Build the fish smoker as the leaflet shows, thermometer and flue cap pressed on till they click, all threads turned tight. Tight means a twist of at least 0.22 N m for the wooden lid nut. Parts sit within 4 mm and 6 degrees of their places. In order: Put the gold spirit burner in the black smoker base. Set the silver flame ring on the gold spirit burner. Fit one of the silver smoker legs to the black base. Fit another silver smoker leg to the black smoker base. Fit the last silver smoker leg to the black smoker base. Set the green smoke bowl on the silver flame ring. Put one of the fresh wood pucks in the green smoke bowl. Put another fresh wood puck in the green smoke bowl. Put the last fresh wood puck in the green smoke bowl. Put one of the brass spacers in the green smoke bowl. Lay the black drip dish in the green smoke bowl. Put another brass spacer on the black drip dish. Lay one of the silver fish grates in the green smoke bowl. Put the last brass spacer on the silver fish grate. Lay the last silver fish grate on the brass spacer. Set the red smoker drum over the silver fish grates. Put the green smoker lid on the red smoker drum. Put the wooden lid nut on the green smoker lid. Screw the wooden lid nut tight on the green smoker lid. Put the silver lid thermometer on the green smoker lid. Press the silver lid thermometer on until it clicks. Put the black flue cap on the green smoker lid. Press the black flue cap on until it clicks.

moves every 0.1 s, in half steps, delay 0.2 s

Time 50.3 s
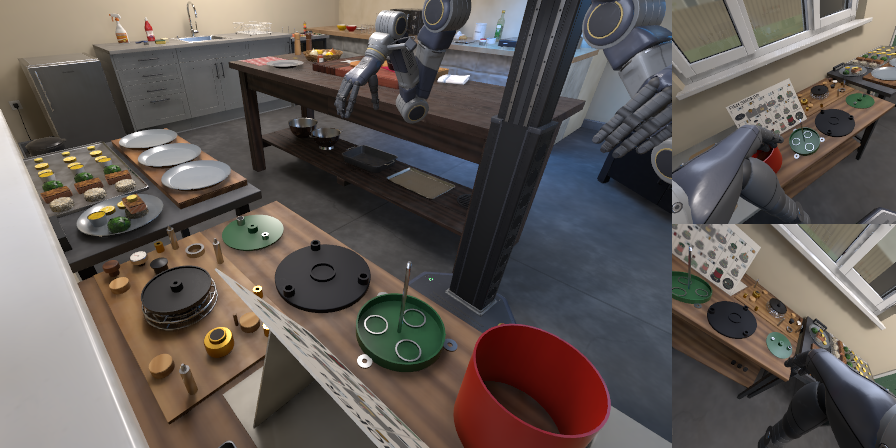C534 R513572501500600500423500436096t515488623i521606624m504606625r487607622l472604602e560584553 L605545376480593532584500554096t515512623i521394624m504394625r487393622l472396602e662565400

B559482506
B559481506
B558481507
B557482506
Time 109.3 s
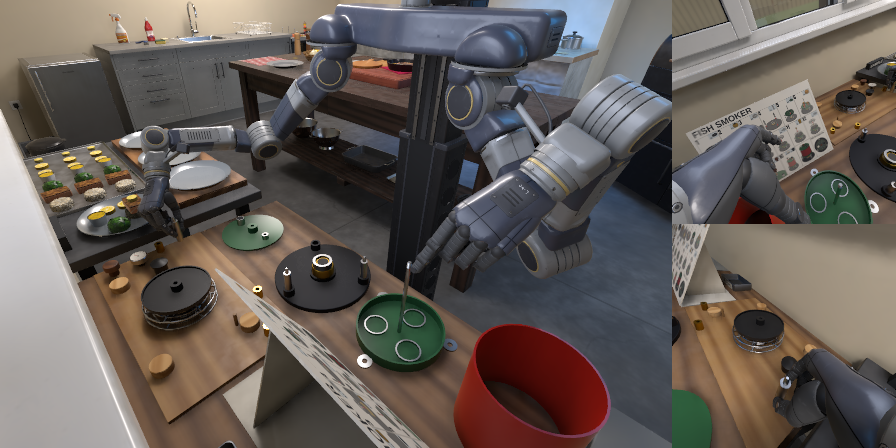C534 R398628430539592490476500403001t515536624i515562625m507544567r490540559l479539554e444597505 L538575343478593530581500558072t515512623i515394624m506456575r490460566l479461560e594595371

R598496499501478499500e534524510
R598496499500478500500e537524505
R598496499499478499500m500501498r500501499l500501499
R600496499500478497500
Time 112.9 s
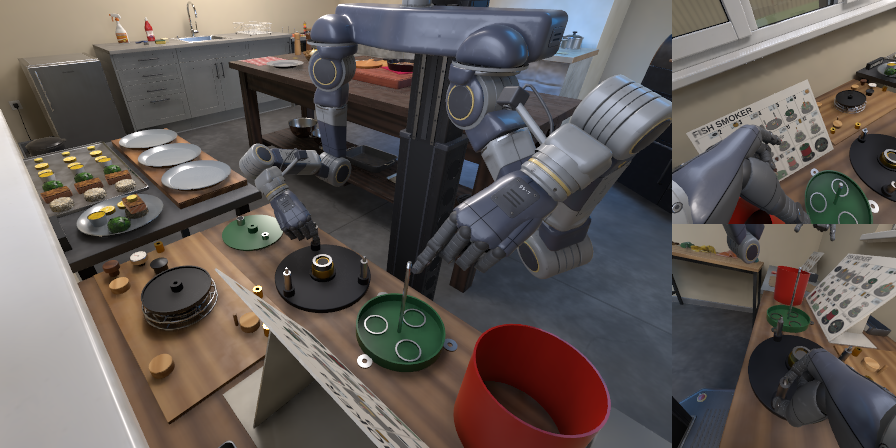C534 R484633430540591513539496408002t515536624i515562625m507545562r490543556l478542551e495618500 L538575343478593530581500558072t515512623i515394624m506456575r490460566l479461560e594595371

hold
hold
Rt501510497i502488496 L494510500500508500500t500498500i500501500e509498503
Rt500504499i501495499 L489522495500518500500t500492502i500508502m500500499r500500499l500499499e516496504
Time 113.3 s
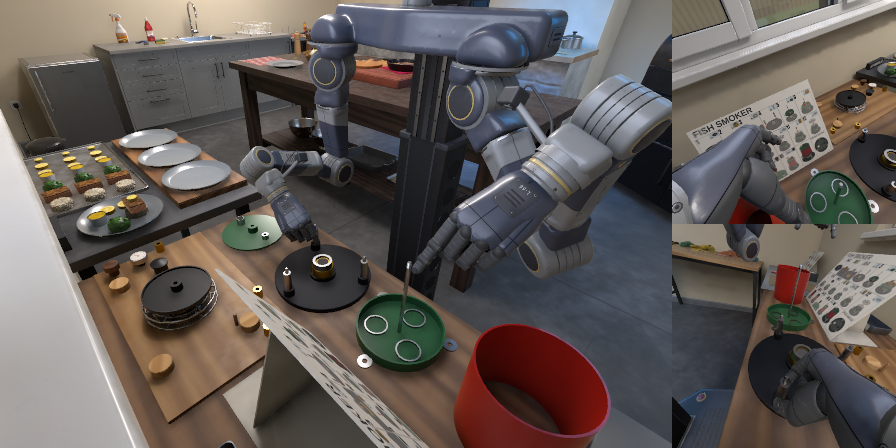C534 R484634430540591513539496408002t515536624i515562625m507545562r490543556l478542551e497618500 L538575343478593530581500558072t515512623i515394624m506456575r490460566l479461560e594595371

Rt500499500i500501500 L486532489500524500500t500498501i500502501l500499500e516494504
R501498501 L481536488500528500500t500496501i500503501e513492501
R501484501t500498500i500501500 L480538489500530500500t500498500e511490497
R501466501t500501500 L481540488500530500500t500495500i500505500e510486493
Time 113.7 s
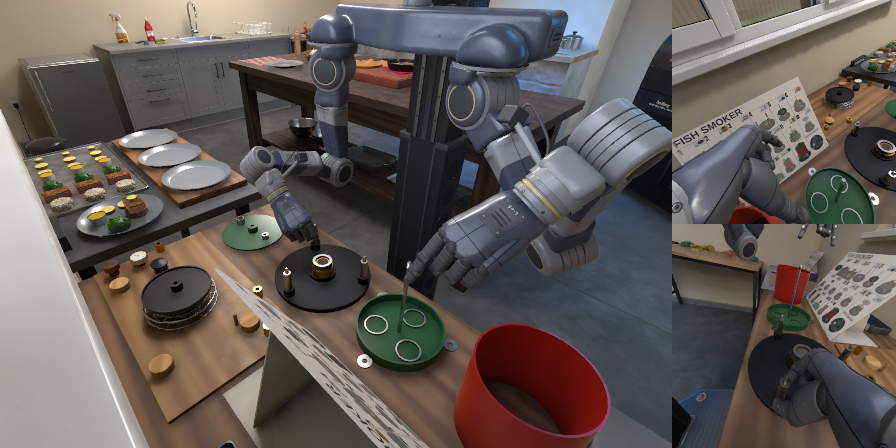C534 R484634430540591513539496408004t515535624i515563625m507545562r490543556l478542551e497618500 L535581341483593534589500546065t515508624i515398625m506456574r490460566l479461559e597594371

R499446501t500497500i500503500 L481540488500530500500t500494501i500507501e508482488
R499430501t500494500i500504500m500499502r500499502l500499501 L480540489500532500500t500479502i500521502m500500498r500500498l500500498e505480483
R503422500499500501500t500491500i499505500m500499506r500498504l501498503 L480540489500532500500t500498500i500502500m500500501r500500501l500501500e502478480
R510424490497500503500t501494500i500502500r501497505l501498506 L480538489501530501500t500486500i500513500m500500499r500500499l500500499e498476476
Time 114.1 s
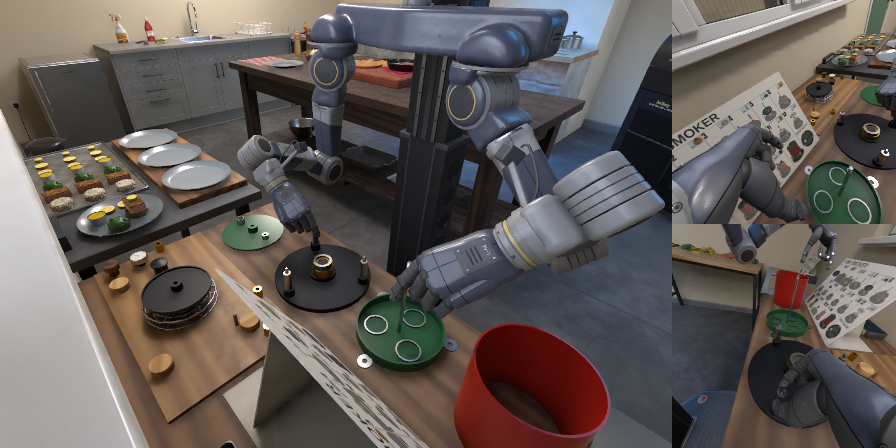C534 R484625430540591513539496408007t514532624i515565625m507545562r490543556l478542551e489617502 L531590338492592538597499523055t515501625i515406626m506456574r490460566l479460560e599591370

R532448461499498504500i500501500m499500506r500499506l500499504 L481538488500530500500t500507498i500493498m500500501r500500501l500500501e487480476
R554474435497496506500t500499500m499500505l500500502 L481540488500530500500t500499500i500501500e474488475
R563490422496498507500m500500505r500500504l500500502 L483540489500530500500t501481498i501519498m500500498r500500498l501500498e470490477
R563498419496498507500m500500502r500500502 L486538492500530500500t500499499i500501499m500500501r500500501l501500500
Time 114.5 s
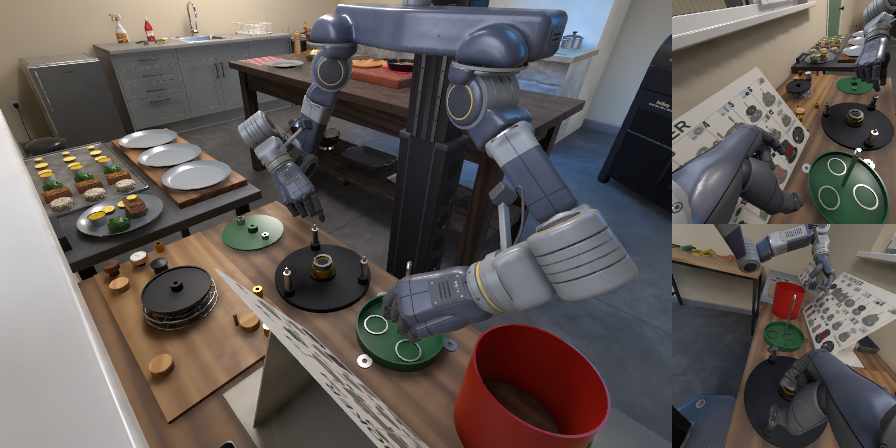C534 R489612424537592513541496409015t515525624i515569625m506543570r490540562l478540556e469613502 L527599335501592539600499499043t515493625i515413626m506456573r490460565l478461559e598586365

R563500419497498509500m500500502r500500502 L489534495500530500500t500502499i500498499m500500501r500500501
R562500421496498507500t500501500l501499502 L491534497500528500500t499504500i499495500
R560502419496498507500l501500501e478466413 L493534499500528500500t500501500i500499500
R560506419496500507500l501500501e489464413 L497532503500530500500t500497500i500502500
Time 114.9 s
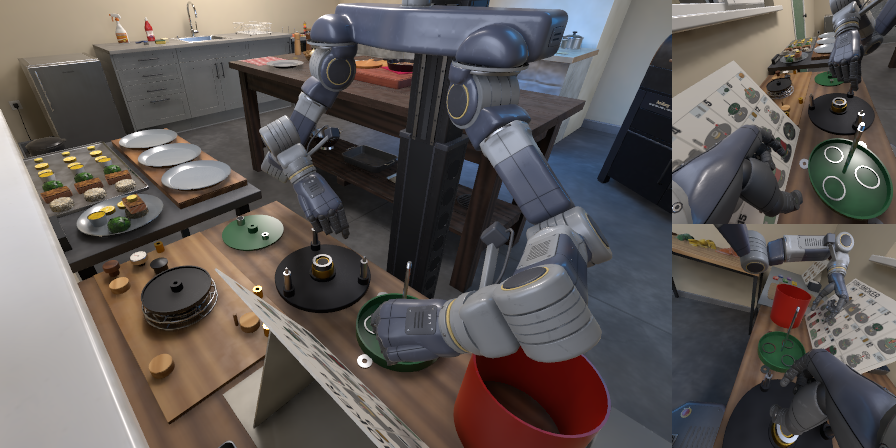C534 R503611405531594513543498410016t515525624i515569625m506543573r490541565l478540558e457607486 L524608332511592539597499476037t515489625i515418626m506456574r490460566l479461559e591584360

R559518424496500507500t500505499i500495499r500500499 L500532506500530500500t501491499i501509499m500500499r500500499e481482482
R552538431496498510500t500499500i499500500r500499500 L504534510500532500500t500497500i500503500m500500501r500500501e487478482
R536566454496498510500t500504499i500496499 L509534514500532500500t500490499i500509499m500500499r500500499e486484486
R518586478495498509500t500498501i500501501 L513532518501532499500t501478495i502521495m500500497r500500497l500500498e486488489
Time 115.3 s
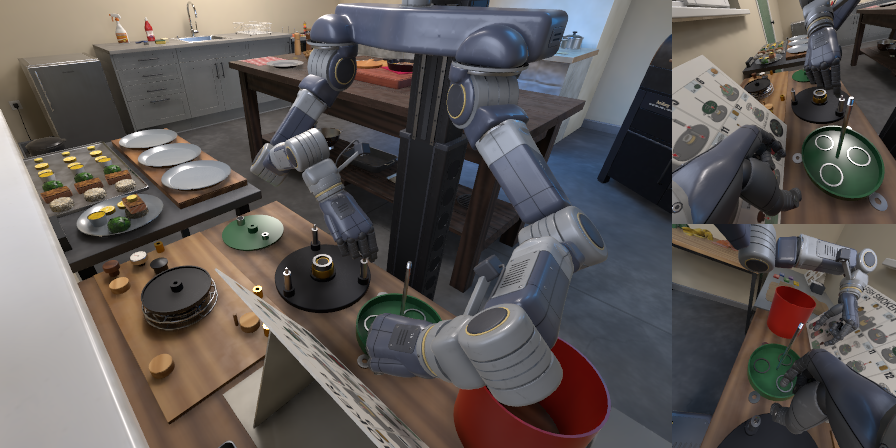C534 R516614387525596512545499411012t515528624i515567625m506543574r490541566l479539559e455599467 L524616332519591536589499454028t516483624i516424625m506456574r490460566l479461559e586581356

R504580496496498507500 L518530522501532499500t500497500i500504500m500501500r500499500l500501500e493486490
R500560503 L522528524500532500500t501488498i501512498m500500499r500500499l500500499e501486493
R499532504497500503500 L526528525500532500500t499509502i498491502m500500502r500500502l500500501e506486494
L528528526500530500500t499505501i499495501e507486496
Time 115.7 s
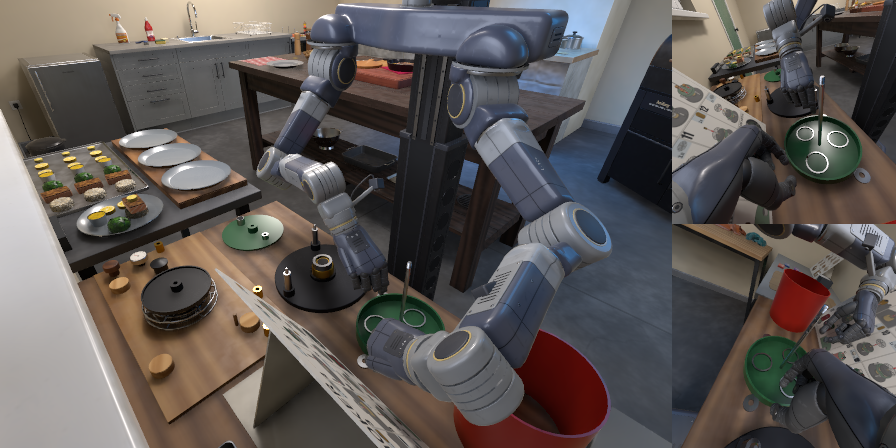C534 R519630382519598510547500412014t515526625i515568626m506543574r490540566l479539560e459601464 L528624336528591531574499433010t516472623i516435624m506457573r490460565l479461559e584578354

L529526528500530500500t499506502i499494502e507486496
L526526528501530499500t500500501i500501501e504488496
R500500503 L520520522501524499500t501489498i501510498m500500499r500500499e501490496
L515514517500516500500t500498500i500502500m500500501r499500500e501492496
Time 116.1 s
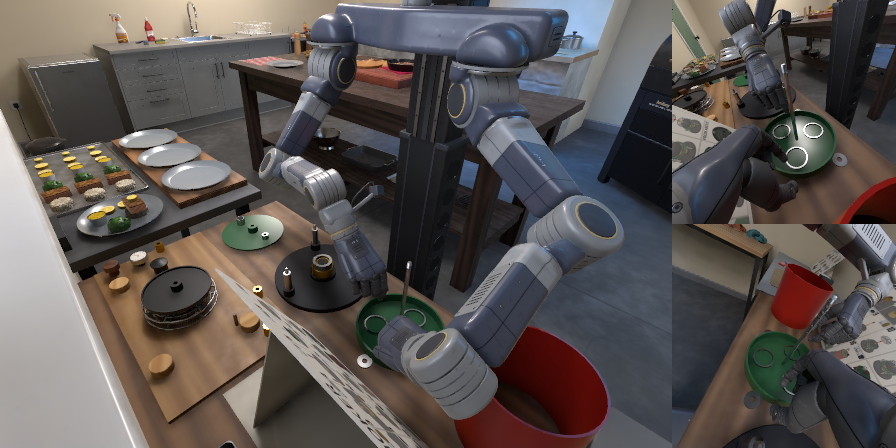C534 R519632382518598509547500412014t515526625i515568626m506543574r490540566l479539560e460602466 L535630341535591523556500417017t515476624i515431625m506457574r490460566l479461559e586575353

L507506510501508501500m500500501r499500500
L503500506i499496501r500500501
L500498503500500500500
Lt500501500
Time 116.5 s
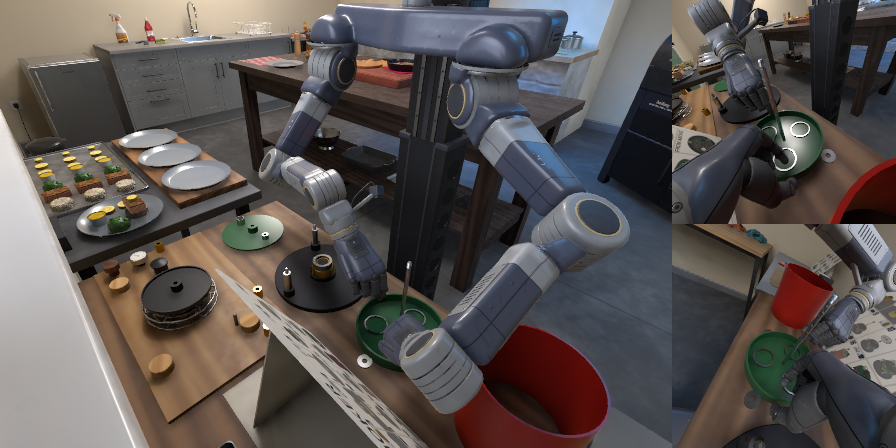C534 R519632382518598509547500412014t515526625i515568626m506543574r490540566l479539560e460602466 L537633343537591520547501412012t515472624i515434626m506457575r489460566l479461559e587574352

hold
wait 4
R503516506501500499500t500503500i500497500 L507516507t500496499i500504499m500500499r500500499
R504534507t500505500i500494500 L514532511t501489497i501511497m500500497r500500497l500500498
R506534506t501508498i501492498r500501499 L514530511t500499500i500501500m499500500r500500499l501500500
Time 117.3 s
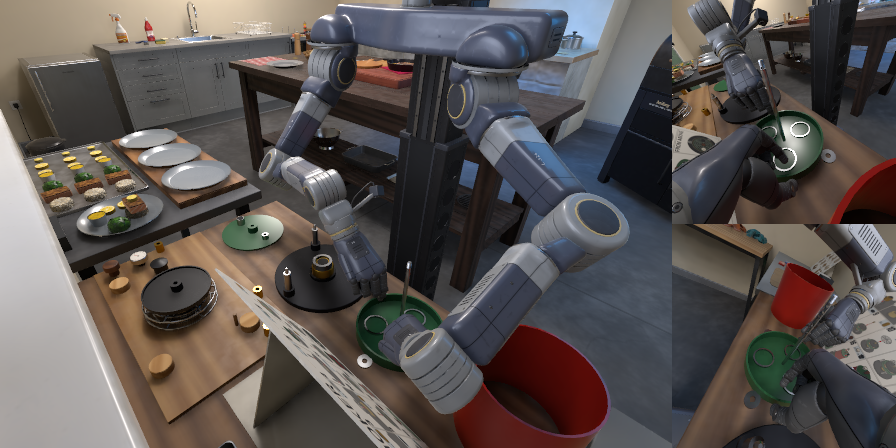C534 R519633382518598509547500412014t515526625i515568626m506543574r490540566l479539560e460602466 L537633343537591520547500412013t515473624i515433626m506457575r490460566l479461559e587574352

R506526506t500503499i500497499r500501500 L510522510499502499500t501493498i501507498m500500499r500500499l500500499
L504512507t500502501i500498501m500500502r500500502l500500501
R500502503 Lt500496499i500504499m500499500r500500501
Rt500499501 Lt501487496i502513496m500500498r500499498l501500498
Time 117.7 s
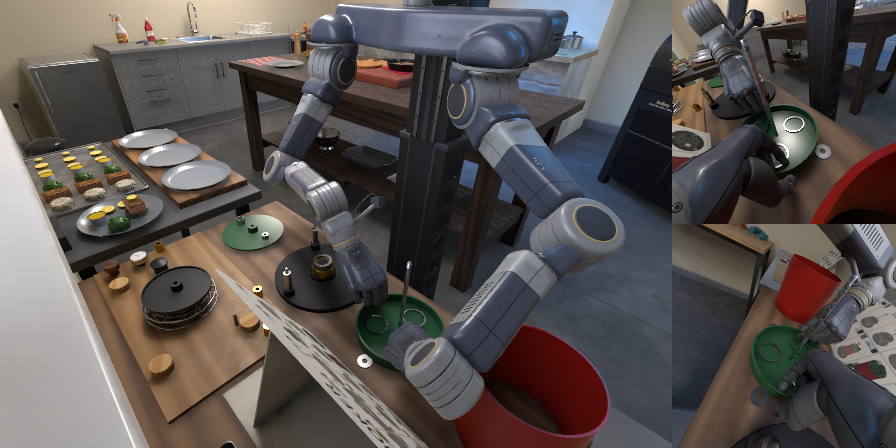C534 R520640383519598510547500412005t515532624i516561625m506543574r490540566l479539560e462605468 L540640345538590520546500411002t516466623i516441624m506457573r490460565l479461558e588577354

Rt500501501i500498501 Lt500501501i500499501m500500501r500499500l501500500
Rt500503500i500497500 Lt500496499i500503499m500500499r500500499l500500499
Rt500505500i501495500 Lt501487495i502511495m500500497r500500497l500499498
Rt500505500i501494500 Lt502478491i504521490r500500497l501500497
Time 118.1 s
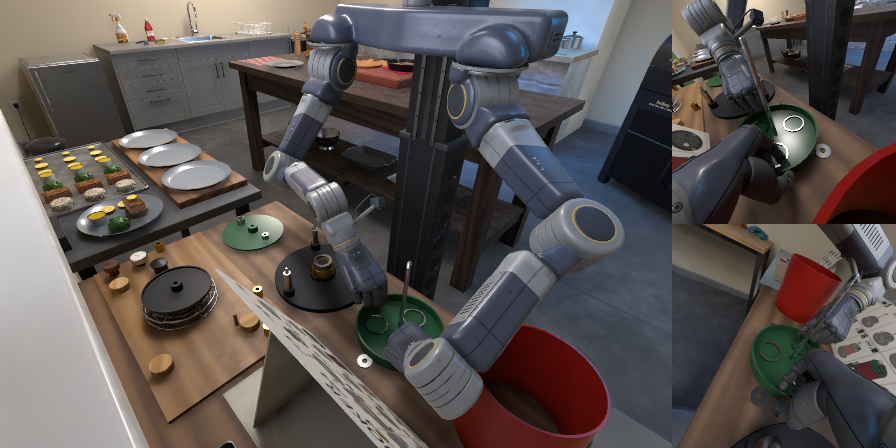C534 R520640383519598510547500412005t515532625i516561626m506543574r490541566l479539560e462605468 L540640345538590519546500411000t516463623i516444624m506457573r490459565l479461558e588577354

Rt500504500 Li503517492m500500497r500500497l501499498
Rt500505500i500495500 Li503517492m500500497r500500497l500499498
Rt499505500i500495500 Lt503480491i503518491m500500497l500500498
Rt499505500 Lt502480491i502519491m500500497r500500497l500500498
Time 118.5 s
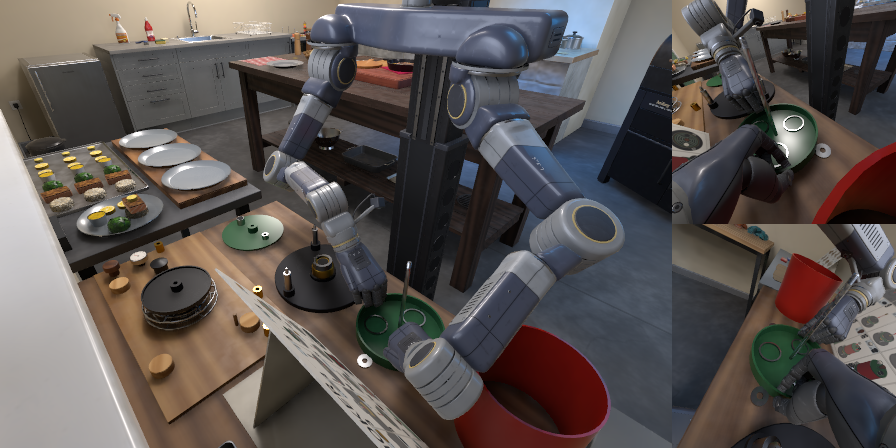C534 R520640383519598510547500412000t515537624i516555626m506543574r490541566l479539560e462605468 L540640345538591519546500411000t516459622i518447623m506456569r490460561l479460555e588577354

Rt501509497i502489496m500500499r500500499l500500499 Lm500500497l500499498
Rt503520491i504480491m500500497r500500497l500500497
Rt504528485i506473485 Lt503479491i504520490m500499497r500499498l500499498
Rm500500497r500500497l501500497
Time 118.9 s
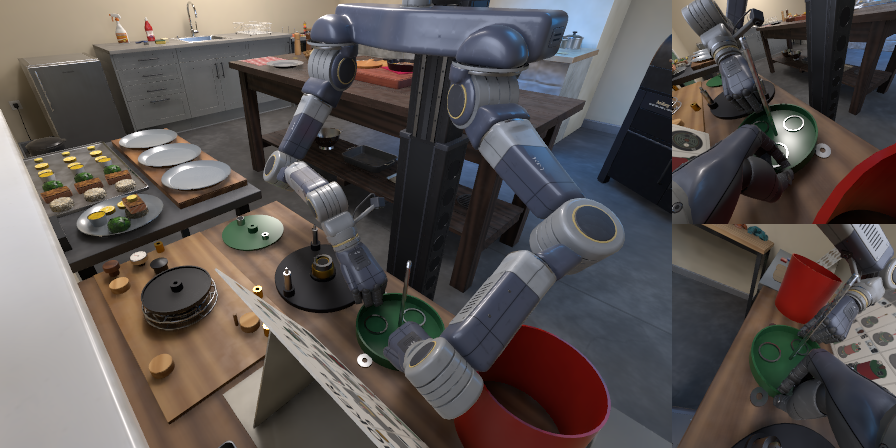C534 R520640383519598510547500412000t515539625i517552626m506543573r490541565l479539559e462605468 L540640345538591520546500411000t516459622i517447623m506456565r490460558l478459552e588577354

Rt504529487i506472486m500500497r500500497 L501498501
Rm500500497l501501498 Lr499499499
Rm500500497r500500497l500500498
hold
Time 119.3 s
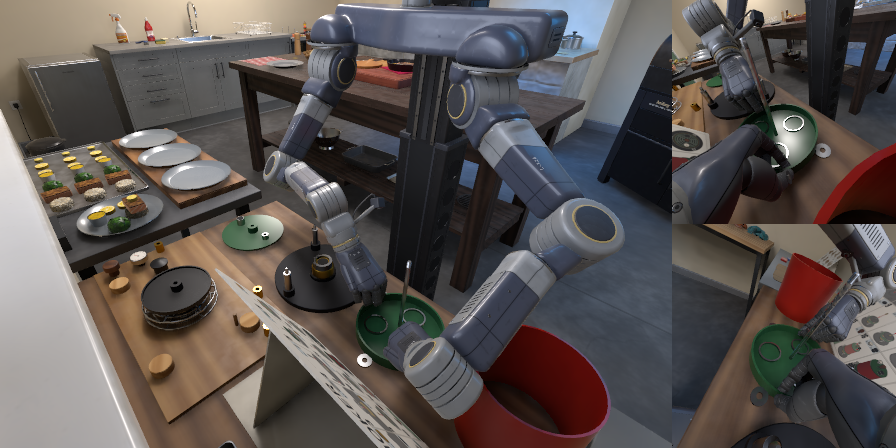C534 R520640383519598510547500412000t515540624i517552626m506543569r490540561l479540555e462605468 L540640345538591520546500411000t516459622i517447623m506455563r490459556l478458551e588577354

Ri506471485m500500497r500501497l500500498
R500496503 L500496503
R500484503t504528486m500500497r500501498l500501498 L500484503
R500466503 L500466503e507480493
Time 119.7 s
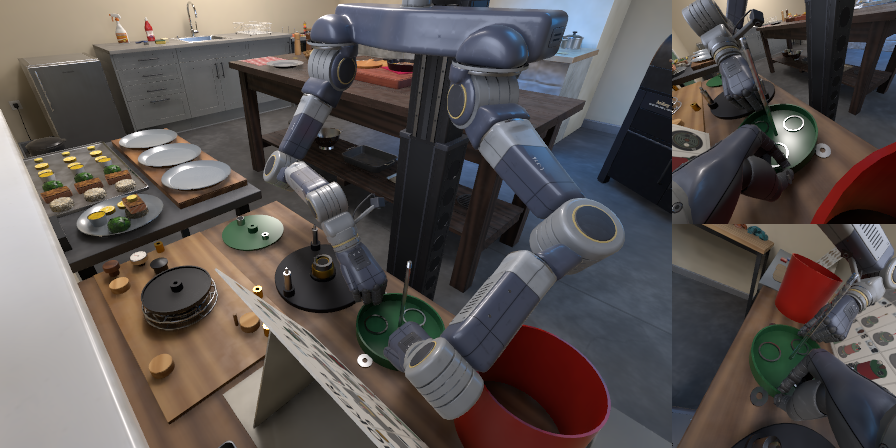C534 R520640383519598510547500412000t515541624i517552626m506544566r490541558l479540553e462605468 L540640345538590520546500411000t516459622i517447623m506455563r490458556l478458551e588577354

R500440503m500501498r499501499l500501499 L500440503e514450483
R499418504 L500418503e516430477
R495408509 L496408507500498500500e514424477
R486412517m500501500r500501499l500501499 L488412516e512428484
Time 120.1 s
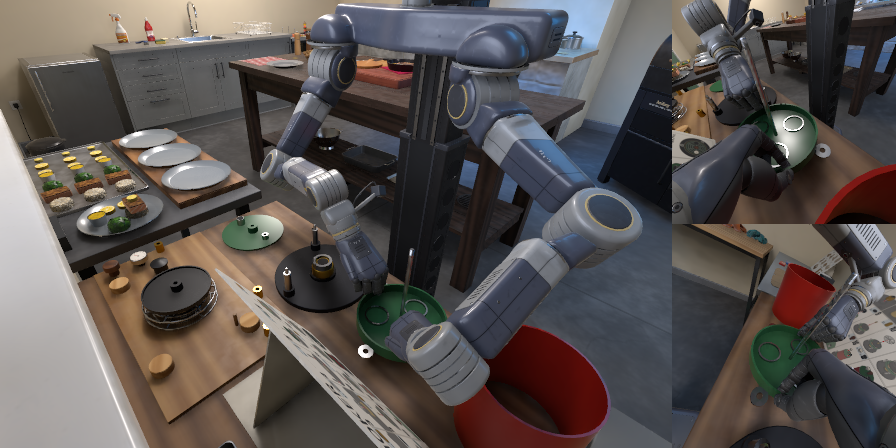C534 R520630383519598510547500412000t515541624i517552626m506544563r490542557l478541551e461603466 L540631345538591519546499411000t516459622i517447623m506455563r490458556l478458551e590572353

R467432535 L467432535e495458487
R449456554 L449454554e486486492
R438480565 L438476565e473502491
R435494568 L435492568e467508491
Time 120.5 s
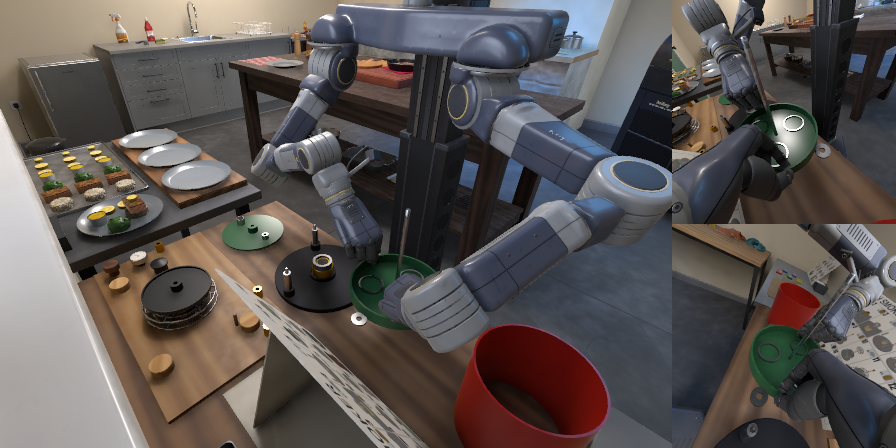C534 R515614388519598509547500412000t515541624i516552626m506545563r490543556l478542551e456598464 L535614350538591519547499412000t516459622i517447623m506455563r490458556l478458551e593558349

R437500569503498500500 L435500568e462512491
R437500567 L435500568e460514492
R435500568 L434500567e452514493
R435500568501498501500 L432502568e446512493
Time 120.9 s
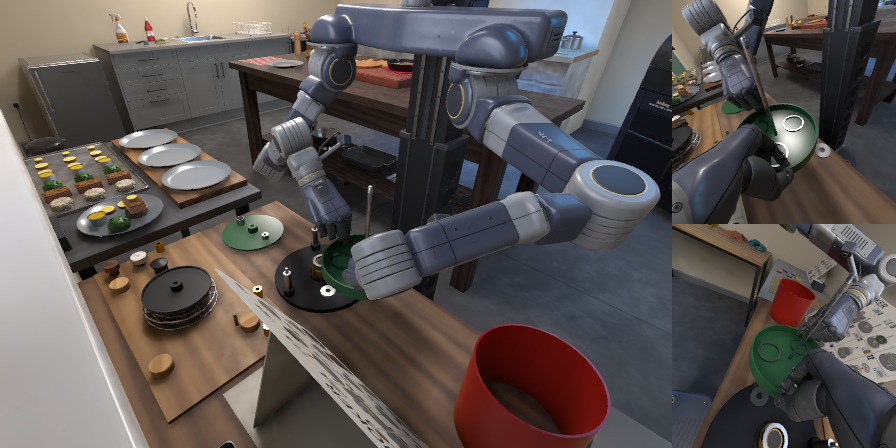C534 R501613403519598510547500412000t515541624i516552626m506545563r490543556l478542551e453603479 L521613365538590519547499412000t516459622i517447623m506455563r490458556l478458551e586559347

R435500568 L432502568499498501500e445522497
R437500567 L437500567e445524500
R449500554 L449500554e449518501
R464500538 L463500539e463508501
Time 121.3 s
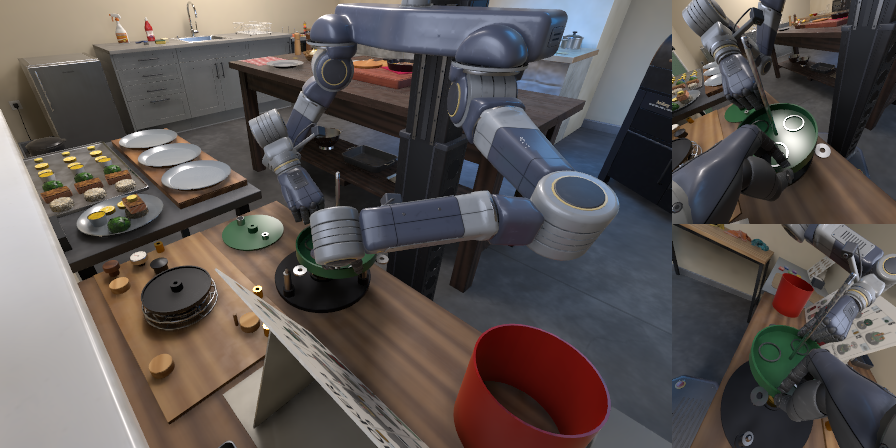C534 R486613418519598510548500412000t515541624i516552626m506545563r490543556l478542551e457607495 L507613379538591519547499412000t516459622i517447623m506455563r490458556l478458551e575562346

R484500520 L481500520501498501500e480502500
R496498507
R501498501
hold
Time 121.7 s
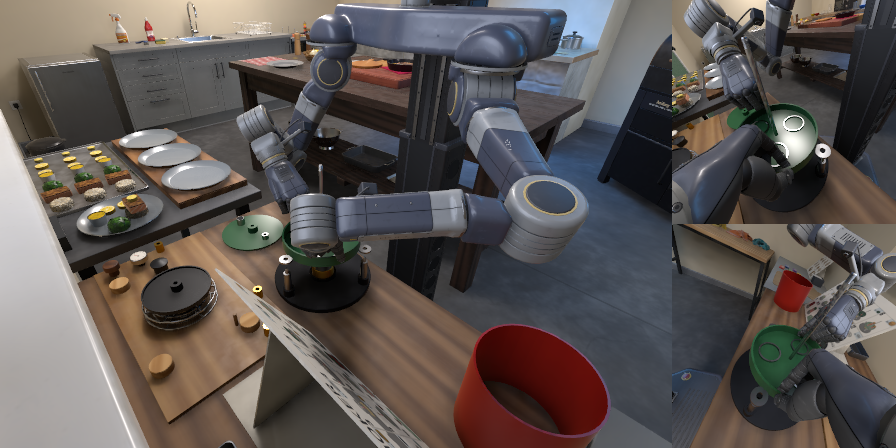C534 R480613425519598510548500412000t515541624i516552626m506545563r490543556l478542551e460609502 L500613386537591520548500412000t516459622i517447623m506455563r490458556l478458551e567564346

hold
hold
R500500503 L500500503
R501506501 L501504501
R501510501499500499500 L501508501499500499500
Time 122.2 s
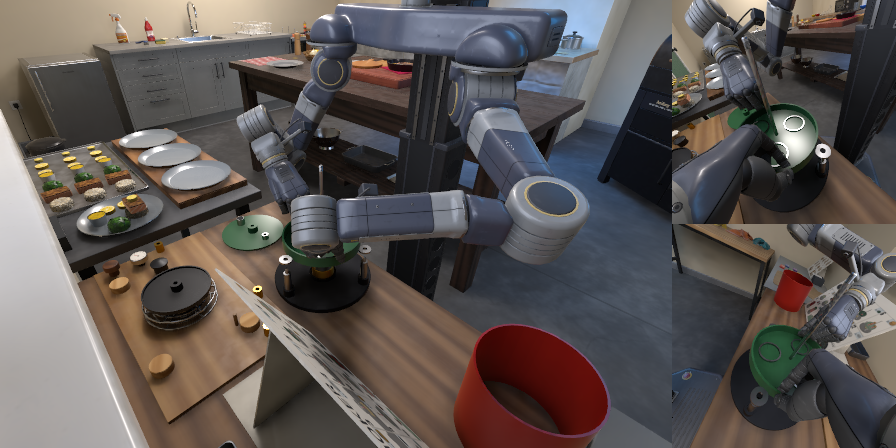C534 R480613425518598511548501412000t515541624i516552626m506545563r490543556l478542551e460609502 L500614386537591520548500412000t516459622i517447623m506455563r490458556l478458551e567564346

R500508500 L500508500
R500508500 L500506500
R501510501 L501508501
R500510503499500499500 L500508503
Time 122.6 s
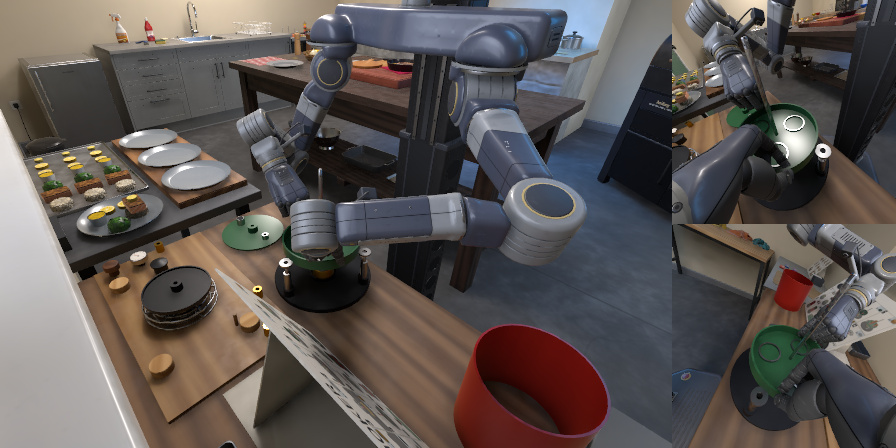C534 R480615424519598510548500412000t515541624i517552626m506545563r490543556l478542551e462610503 L500616386538590520548499412000t516459622i517447623m506455563r490458556l478458551e567565346

R500508503 L500508503499500499500
R503508503 L501508501
R501508501 L501508501
R500508503 L501506501
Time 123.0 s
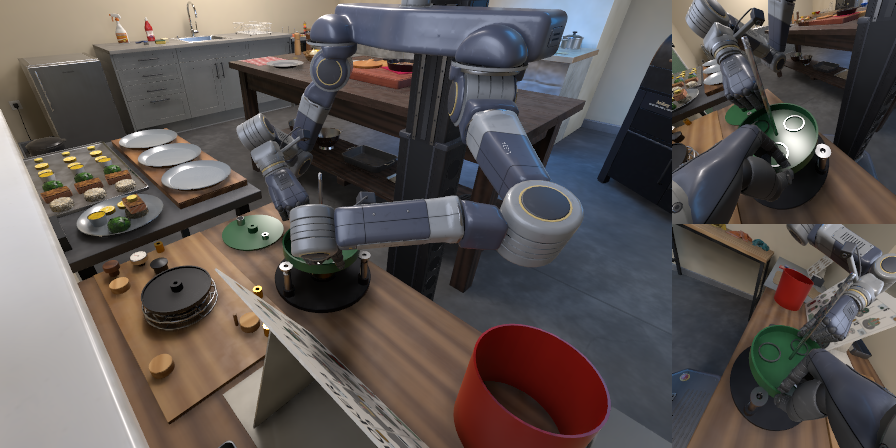C534 R480618424520598509548499412000t515541624i517552626m506545563r490543556l478542551e465611504 L500618386538590519548498412000t516459622i517447623m506455563r490458556l478458551e566566347

R500508503 L501506501
R501508501e497500503 L501508501
R501506501 L501508501
R500506503 L500506503
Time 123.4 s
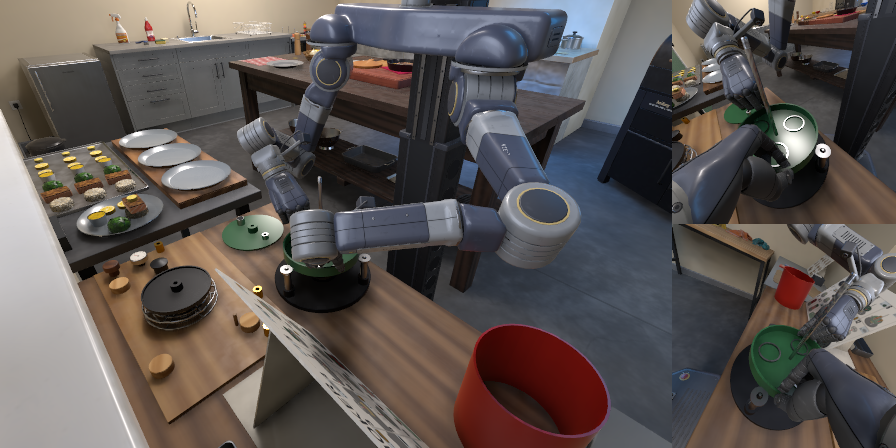C534 R480620424520598510548499412000t515541624i517552626m506545563r490543556l478542551e467612504 L500620386538590519548498412000t516459622i517447623m506455563r490458556l478458551e566567347

R500508503 L500506503
hold
hold
hold
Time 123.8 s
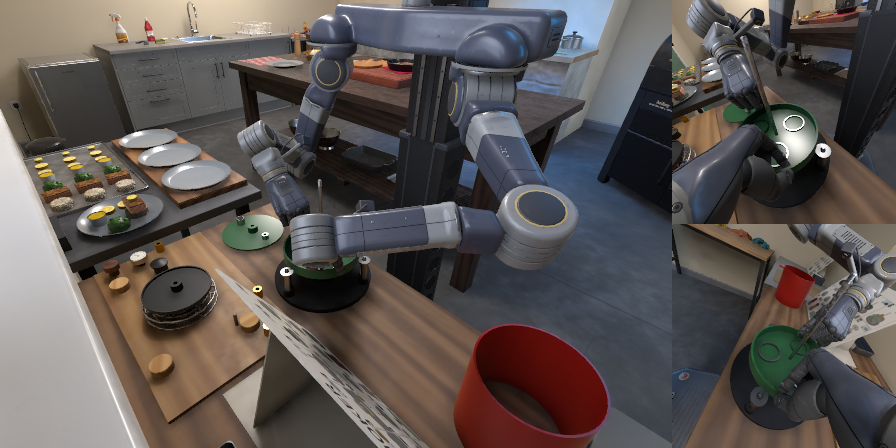C534 R479622424520598509548499412000t515541624i517552626m506545563r490543556l478542551e468612505 L500621386538590519548498412000t516459622i517447623m506455563r490458556l478458551e566568347

R500498500 L500498500
hold
hold
hold
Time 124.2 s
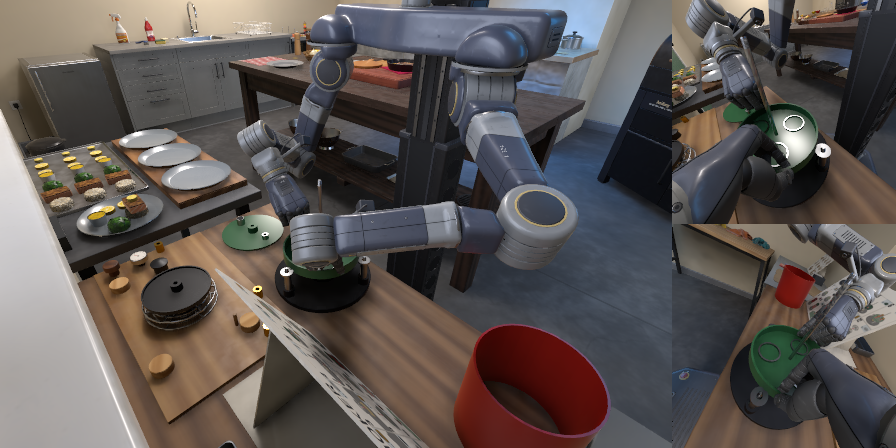C534 R479621424520598510548499412000t515541624i517552626m506545563r490543556l478542551e467612505 L500621386538590519548498412000t516459622i517447623m506455563r490458556l478458551e566568347

L501498501
R501498501
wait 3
Rt503514494i503485494 Lt502489496i502511496
Rt500499500i500501500 Lt501500500i500501500
Rt499498500i499502500 Lt500501500i500499500
Rt499498500i499502500
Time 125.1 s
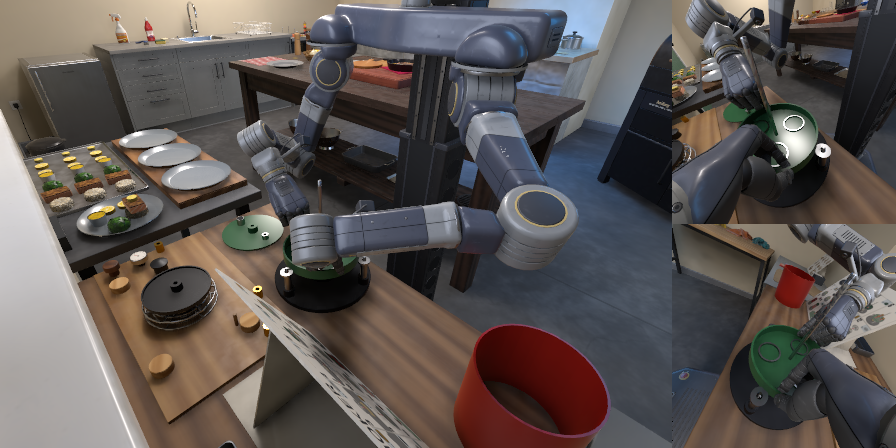C534 R479621424520598510548499412000t516540624i517552626m506545563r490543556l478542551e467612505 L500621386538590519548498412000t516459623i517447624m506455563r490458556l478458551e566568347

R500500503t500498500i499502500
hold
Rt500500499
Rt500501500
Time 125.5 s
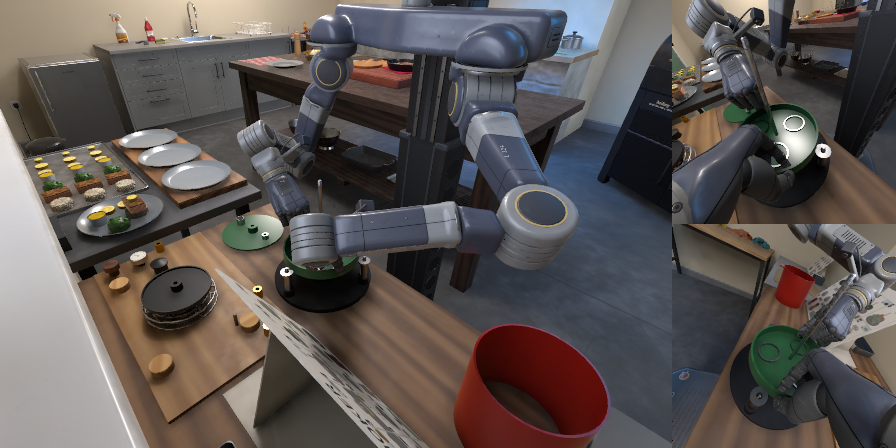C534 R479621424520598509548499412000t515537624i517555626m506545563r490543556l478542551e467612505 L500621386538590519548498412000t516461623i517445624m506455563r490458556l478458551e566568347

Rt500498500i500504499m500500502r500498502l500499501 L499496501t500502499i499498499
Rm500498507r500498506l501498505 L494488500i499497499
R501496501t500495500i499506500m500499504l500498504 L493478496t500508500i499493500m500500502r500501502l500501501
R501492501m500498505l501499506 L493470493500498500500t500508502i499494502m500503504r500501506l501503503
R499484501t500494500i499505500m500499504r500500502l501499504 L501464484500488500500i499495502m500501507r500500505l501502505
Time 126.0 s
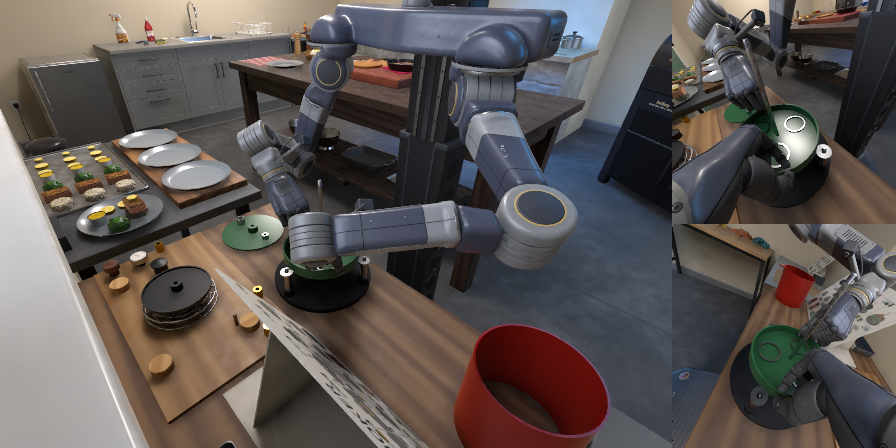C534 R479621424520598510548499412000t515536624i516558625m506545566r490541558l478541552e467612505 L499620386538590519548498412000t516462622i516444623m506455563r490458556l478458551e565568347

R494470497t500496500m500499504r500500502l501499504 L516460474500476500500t499503501i499497501m500500504r500500503
R481464488t500495500i500505500r500500502l500500502 L529462470499468501500m500500503r500500502l500500502e565484498
R461466471499502504500m500500502r500500502l500500501 L533466468499464501500t500501500i500499500m500500502r500500502l500499503e575480502
R445474450497504506500t500495500i500505500m500501502r500500502 L535470469500464500500m500500502r500500502l500500504e574488510
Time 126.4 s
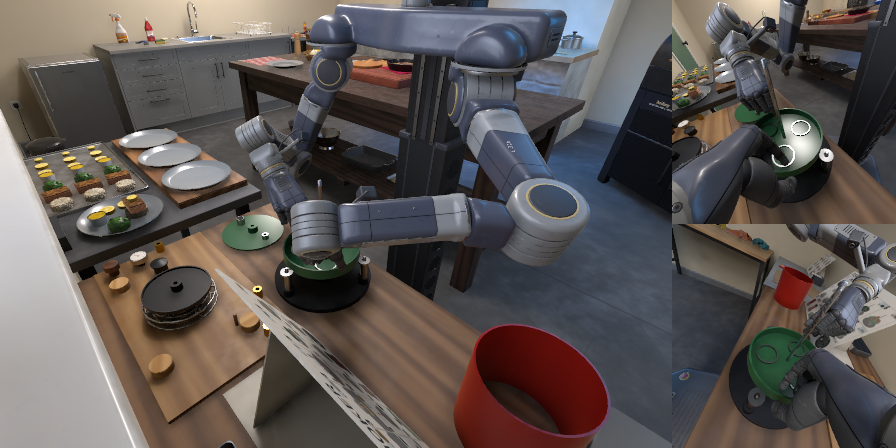C534 R478618424520598510548499412008t515530624i515563625m506543572r490541563l479539558e463611503 L499613382536590523556498417008t515470624i515436625m507457569r490459561l479461555e570565346

R436482436496504507500r500500502 L535470469500464500500m500500502r500500502l500500502e570492514
R439496428495504509500t500495500i499505500 L535470469497466500500m500500502r500500502l500500501e567490517
R453510425495504509500t500496500 L535468469497466500500m500500502l501500501e564488520
R468524423496504510500t500495500i500505500 L535468469499464501500t500498500i500502500m499499502r500501501e566486524
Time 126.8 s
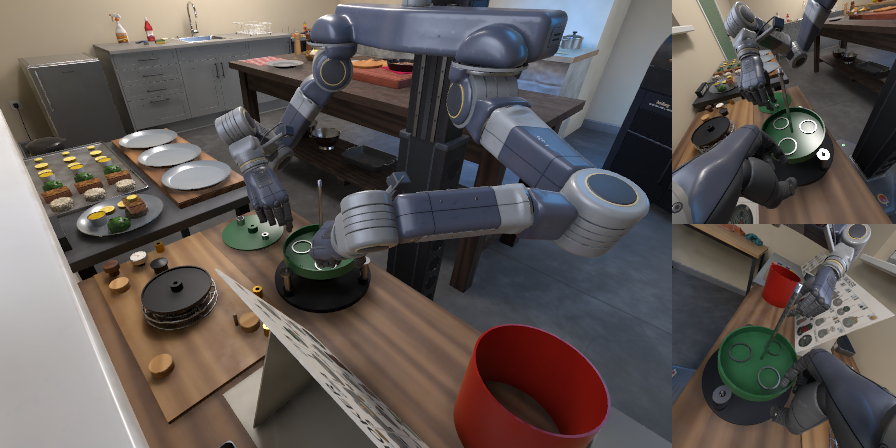C534 R467612413516598508546500411016t515525624i515569625m506543574r490540565l479539559e449602496 L506606375528591531577498436010t515471624i515435625m507457571r490459564l478461559e587562348

R477534420496504510500t500496500 L535468469499464501500t501489497i502510497m500499500r500500499l501500499
R481542416495504509500t500495500i500505500 L533468471500464500500t500496499i500504499m500499501r500501500l500500499
R482546411495504509500 L533470471500466500500t499503501i499497501r500500501l500501500
R484548410496504510500t500495500i500505500 L533470471497466500500t499504501i499496501l500500501
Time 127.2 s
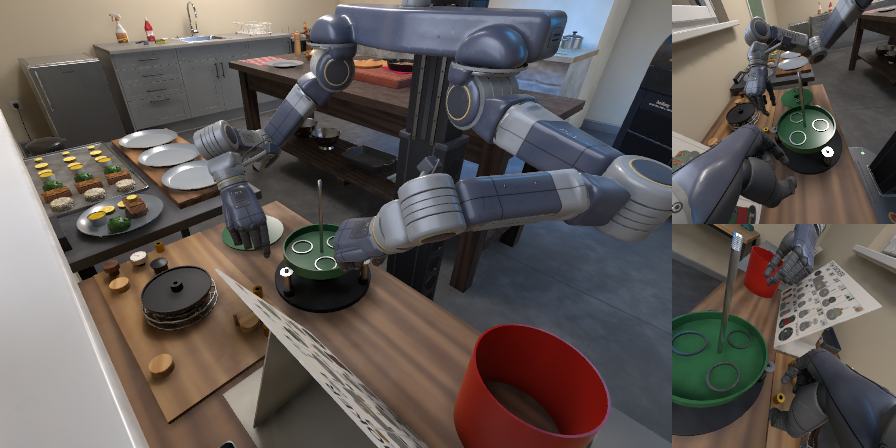C534 R458616395510599505544501410024t515520624i515574625m506544574r490541566l479539559e443596485 L513599368518592536591498460005t515468623i516439624m506457573r490460565l479461559e602559353

R485550411496504510500 L533468471497464500500t500504501i500497501e550482534
R488544422495504509500t500496500i500504500 L535468472500464500500i500499501e549480536
R492532442494504506500 L535468472499466501500e543482536
R494522466496502504500 L535468472499466501500
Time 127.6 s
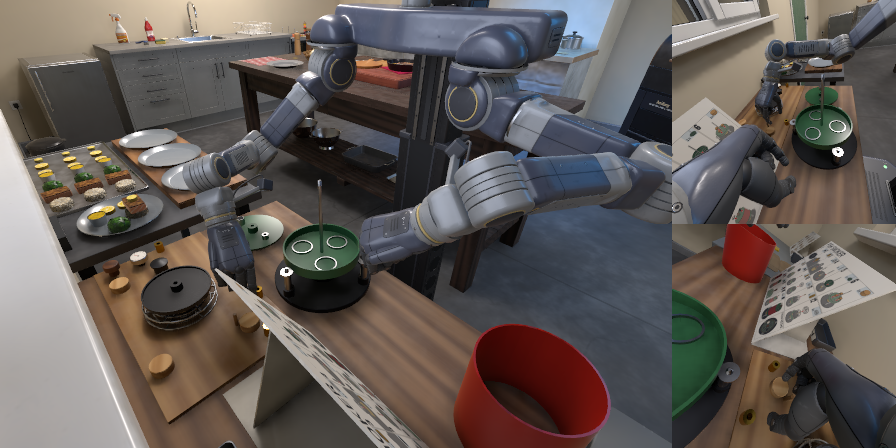C534 R454627374504600503541501409032t515514624i515580625m506544574r490541566l479539559e444592471 L520592361507592539599498486007t515469624i516437625m507456574r490460566l479461560e614556361

R497510489 L533468474500464500500
R499502501 L533468474499464499500
L533468474497466500500
L533468474499466501500e526480536
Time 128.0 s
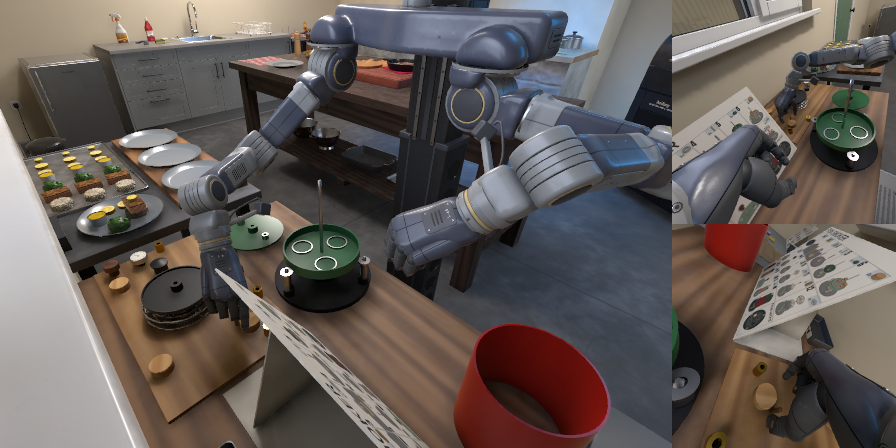C534 R452632365501600501540500408035t515512624i515582625m506544574r490541566l479539559e445590464 L528585353496592539599499514009t515470624i515436626m506456574r490460566l479461560e624553370

L535470472499464501500e525474538
L530474474497468500500
L522480482499476499500
L511486491500486500500
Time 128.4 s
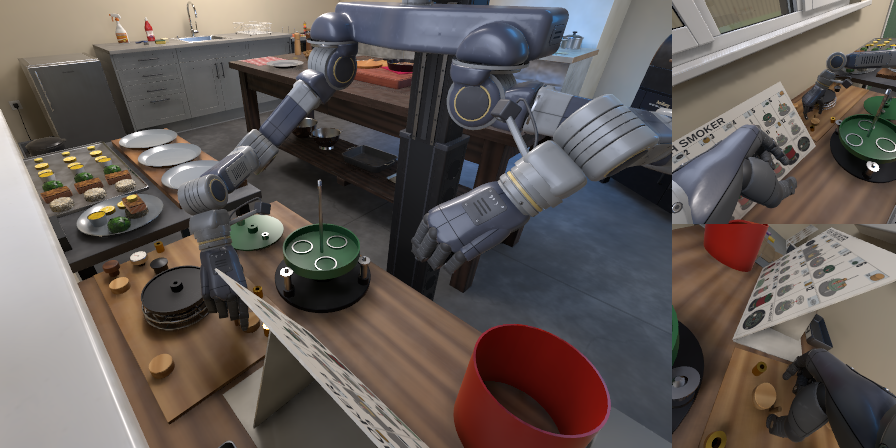C534 R452631365501600500540500408035t515512624i515582625m506544574r490541566l479539559e446589464 L535578346485592535591500540009t515470624i515436626m506456574r490460566l479461560e631548379

L504492498
hold
hold
R512512508499502501500i500499500
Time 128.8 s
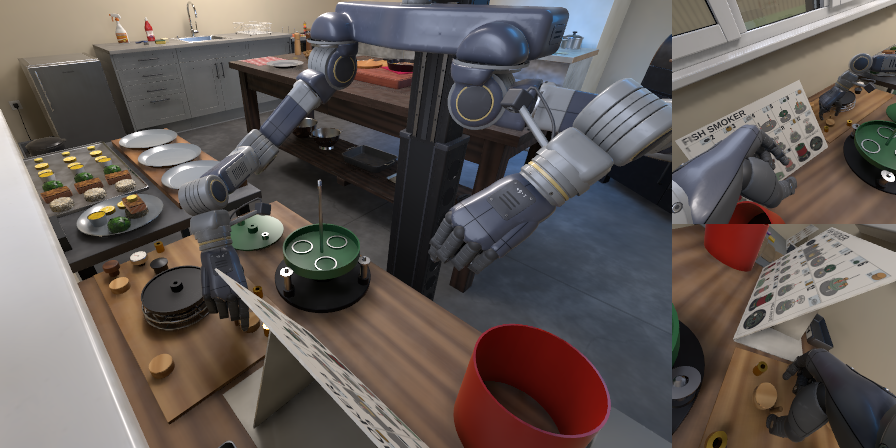C534 R452632365501600501540500408035t515512624i515582625m506544574r490541566l479539559e446589464 L538575343481593533586500551009t515470624i515436626m506456574r490460566l479461560e633546382

R517526514t500502500
R513528512t501506500i501495500m500500499r500500499
R504522507t500504500i500497500m499500500r500499500
R500516503t500504500i500495500
